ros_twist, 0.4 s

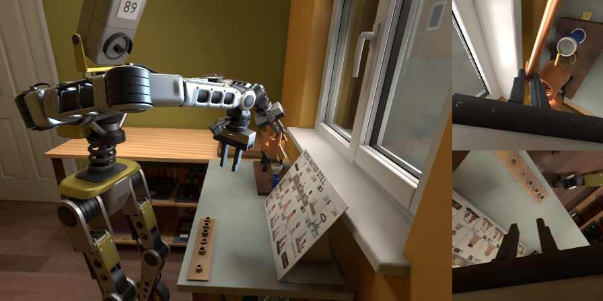R 470 8 264, -15 3 -99, -97 18 15, 31. L 573 359 282, 50 41 -77, -83 -5 -56, 10. Base. Camera 695 -657 579, -31 88 -36, 94 34 2

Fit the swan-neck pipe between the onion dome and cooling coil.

right_twist: {linear: {x: 0.000, y: 0.000, z: 0.000}, angular: {x: 0.00, y: 0.00, z: 0.00}}
right_gripper: {position: 0.031}
left_twist: {linear: {x: -0.036, y: 0.197, z: 0.107}, angular: {x: 0.10, y: 0.61, z: 0.28}}
left_gripper: {position: 0.000}
cmd_vel: {linear: {x: 0.000, y: 0.000}, angular: {z: 0.000}}
